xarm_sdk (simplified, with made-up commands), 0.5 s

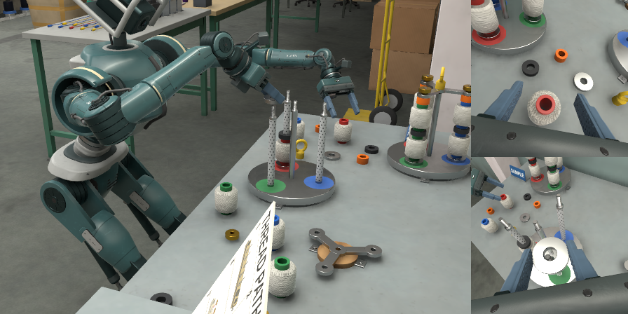R 515 -81 288, 49 55 -67, 75 -66 0, 49. L 629 368 108, 50 -55 -67, -74 -67 -1, 77. Base. Camera 879 -1309 698, -32 85 -41, 93 36 0
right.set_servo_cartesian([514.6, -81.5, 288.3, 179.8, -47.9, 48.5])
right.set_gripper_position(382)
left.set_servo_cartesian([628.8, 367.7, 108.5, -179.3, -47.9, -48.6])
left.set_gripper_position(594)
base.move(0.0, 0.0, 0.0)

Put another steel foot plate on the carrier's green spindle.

right.set_servo_cartesian([512.8, -72.1, 286.4, 179.8, -47.9, 49.5])
right.set_gripper_position(305)
left.set_servo_cartesian([628.6, 367.5, 109.0, -179.3, -47.9, -48.6])
